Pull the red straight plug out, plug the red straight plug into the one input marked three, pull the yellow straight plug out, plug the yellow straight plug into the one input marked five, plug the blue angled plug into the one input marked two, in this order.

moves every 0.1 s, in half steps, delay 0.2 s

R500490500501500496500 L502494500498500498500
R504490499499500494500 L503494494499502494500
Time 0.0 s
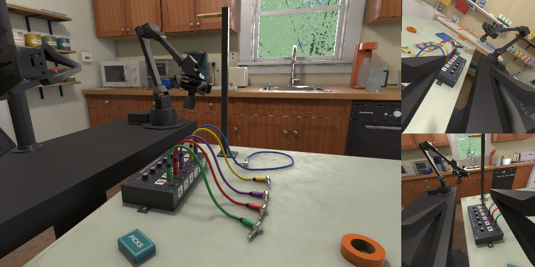C516 R443503353543508590590491458066 L487516459487508401402481511066

R511490498494500489500 L502496486502504490500
R517496497487496484500 L500500474507510481500
R523504496478494476492 L496506461511514471500
R529514495468492470500 L491514444517522460500
R531522495460488463491 L486520427522528451490
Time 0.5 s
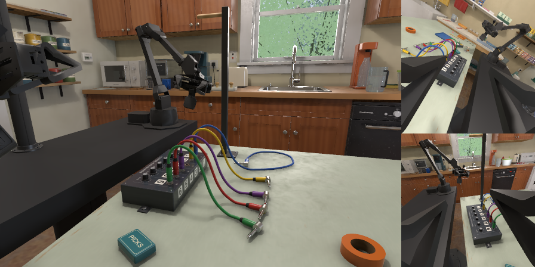C516 R444503353542510590590485460066 L486516457485511402402486514066

R535528496452486458500 L480524412528532444500
R539532494449484453491 L476526401530534440492
R541534495445482452500 L473528394531536436500
R546534493445482450492 L472528388531538434493
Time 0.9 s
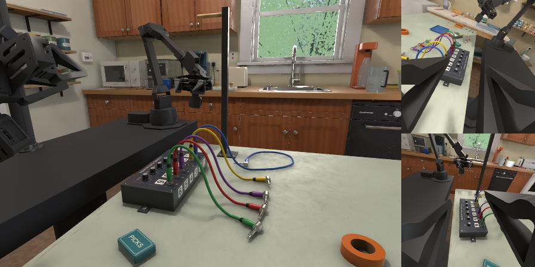C516 R447508352539522589587460472042 L484520447476528407404508528048

R546534493443482450500 L472528386531540434500
R546532493443482450492 L473528384530540432492
R546532493443482450500 L475526382530540432500
R544532493445482450500 L475524382528540432492
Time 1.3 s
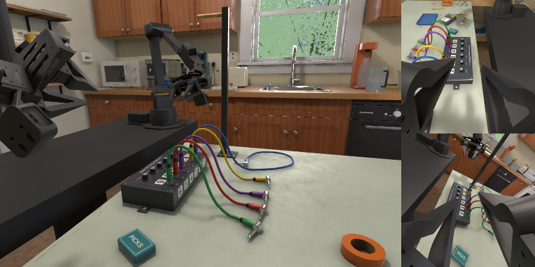C516 R453515351538539584575434496026 L479526431472554421419531550033

R544532491445482450500 L475526382528540432500
R544530491445482450500 L474528386528540432497
R546528491445482450500 L476532389530542432500
R546526493445482452500 L482532391530542430500
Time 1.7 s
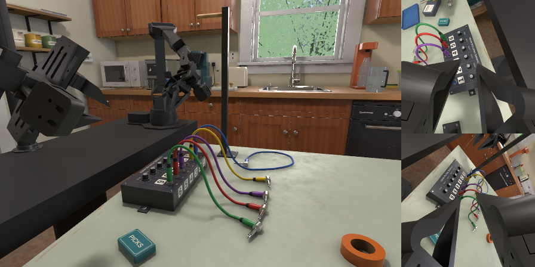C516 R459521350542553574555420525026 L475532414479576438445544571022

R544522493451484455500 L487532394530544430500
R539518496458486461500 L490530399530544428500
R529518497466488470500 L495530406530542428500
R517520497475492480500 L502528413530542428500
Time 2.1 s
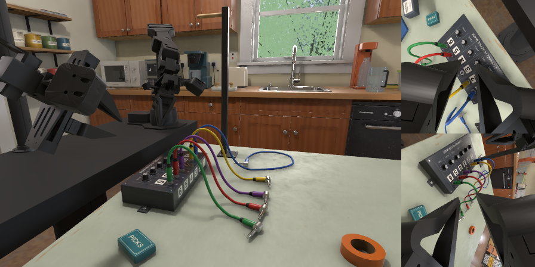C516 R465527348549561562531421553026 L473539398498590456480543588022

R509516497484494487500 L507526424530542428500
L511522435530540430500
L513516447527536436500
L513510458523530445500
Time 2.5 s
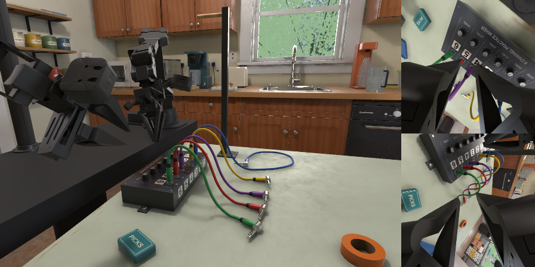C516 R468530347553564556520426565026 L473546386524592470515527595022

L513502468517524456500
R500500502500500500500 L510496477512518467500
L507490483506512479500
hold
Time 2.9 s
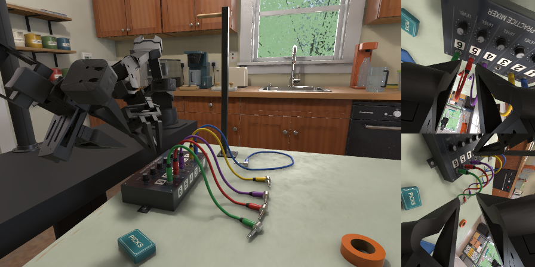C516 R468531347553564556520427565026 L475550380546586477536506593022

hold
hold
L501484494496502497500
L511500498500504498500
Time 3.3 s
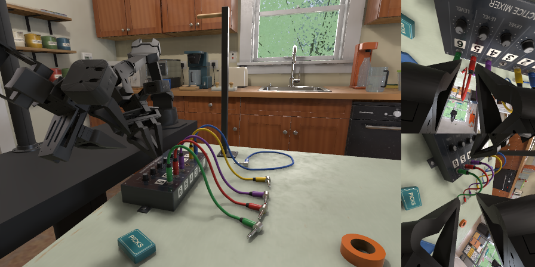C516 R468531347553564556520427565026 L476551379550584478539501592022

L522518502504506499500
L532532503508508499500
L538534504510508500500
L530524501
L522512500504504501500
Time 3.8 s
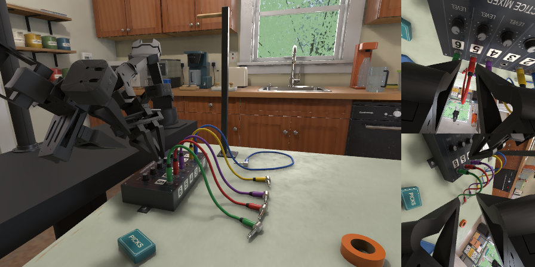C516 R468531347553564556520427565026 L479554379550584479542497591022

hold
hold
hold
hold
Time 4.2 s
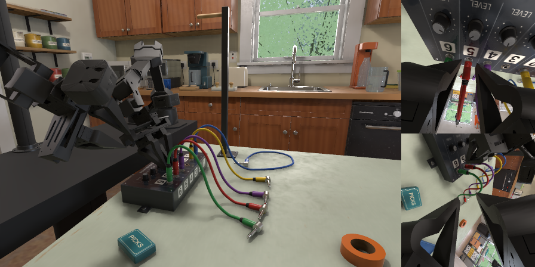C516 R468531347553564556520427565026 L482558380549585482544494590022

L514484486494502497500
L526484478492502497500
L535486475
L537490476492500499500
L527490482
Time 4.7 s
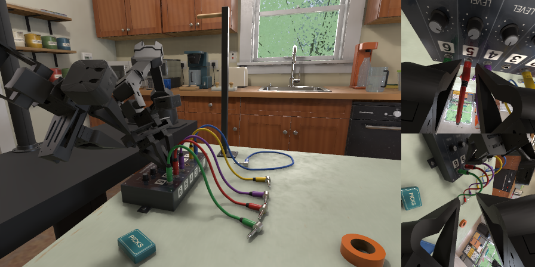C516 R468531347553564556520427565026 L483558379549585481545494589022

hold
hold
hold
L506482489496500499478
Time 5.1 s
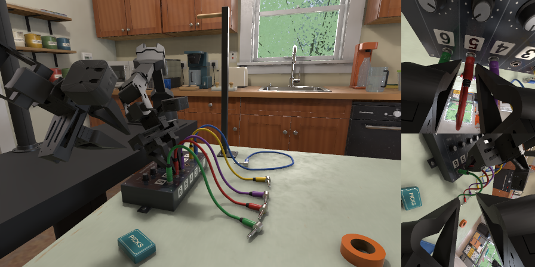C516 R468531347553564556520427565026 L487559378550585480544495589022

hold
hold
hold
hold
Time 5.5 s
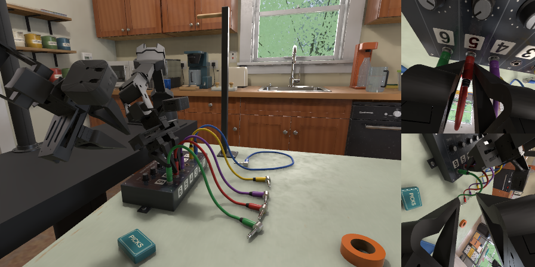C516 R467531347553564556520427565026 L487559378550585481544494590012

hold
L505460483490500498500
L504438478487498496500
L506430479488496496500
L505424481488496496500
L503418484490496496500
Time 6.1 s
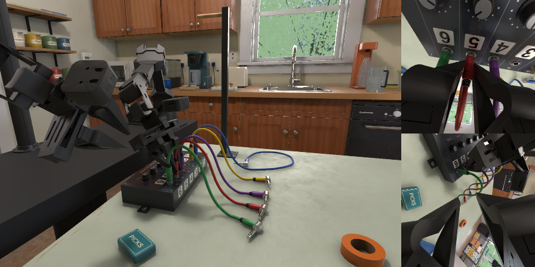C516 R467531347553564556520427565026 L487559378549585482543494590012

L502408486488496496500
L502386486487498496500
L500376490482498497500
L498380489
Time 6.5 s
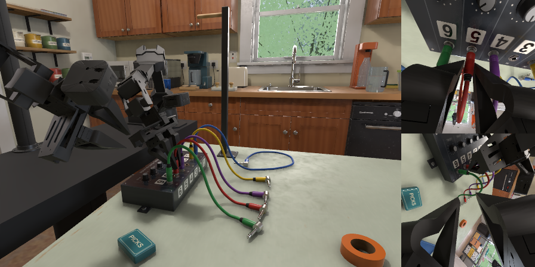C516 R467531347553564556520427565026 L487556378550585485540493591014

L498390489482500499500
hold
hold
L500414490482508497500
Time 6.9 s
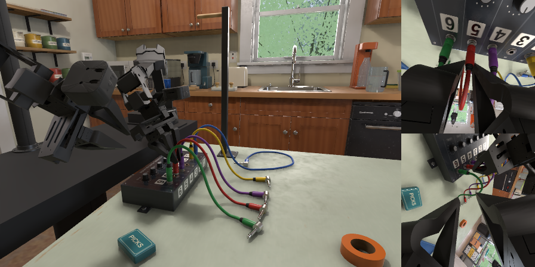C516 R467531347553564556520427565026 L487553378550585485539493592012

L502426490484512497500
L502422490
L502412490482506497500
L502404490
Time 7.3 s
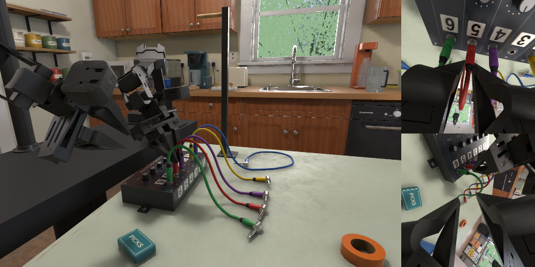C516 R467531347553564556520427565026 L487553378549585483543494590012

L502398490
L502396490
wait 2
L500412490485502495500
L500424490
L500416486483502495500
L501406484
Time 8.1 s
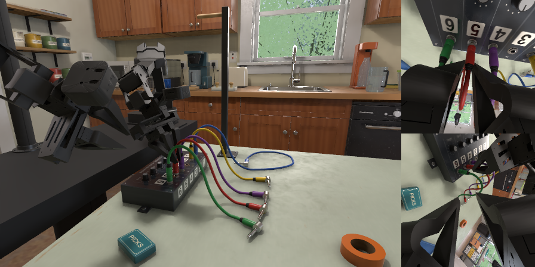C516 R467531347553564556520427565026 L487553378549585482543494590012

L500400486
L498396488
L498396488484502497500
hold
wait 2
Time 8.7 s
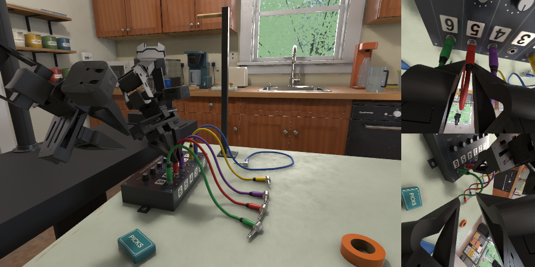C516 R467531347553564556520427565026 L487553378548586483544494590012

L500446490488502496510
L501490494496502497509
L499512494496502497500
L499526496496502497500
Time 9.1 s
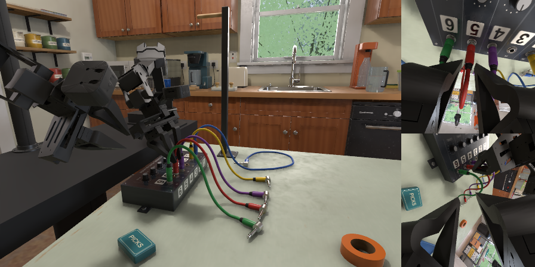C516 R467531347553564556520427565026 L487553378549585482544494590022

L498530498
L496520497
hold
L497498495496502497479
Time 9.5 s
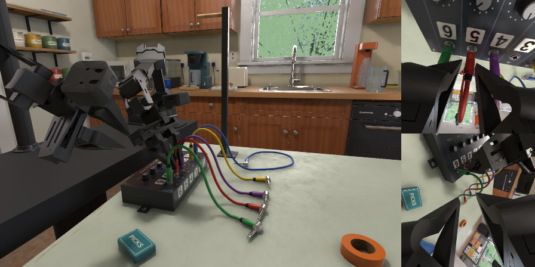C516 R467531347553564556520427565026 L487558378549585482544494590021

hold
hold
hold
hold
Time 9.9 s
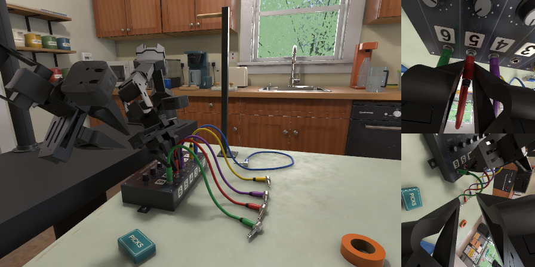C516 R467531347553564556520427565026 L487558378550584481544493589012

hold
L500428486486502498500
L502372478476502496500
L502352476472500495500
L504342474
L504342476
L504350478475500494500
L503368482478500496500
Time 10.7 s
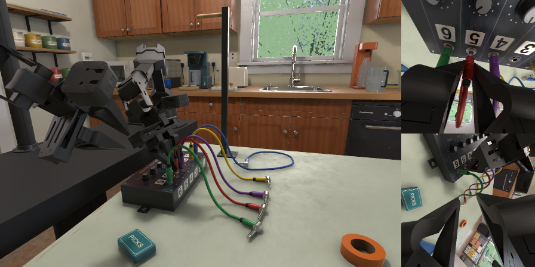C516 R467531347553564555520427565026 L487557378550585482543493590012

L502388486482500497500
L502396488
L502400488
L502408488482500497500
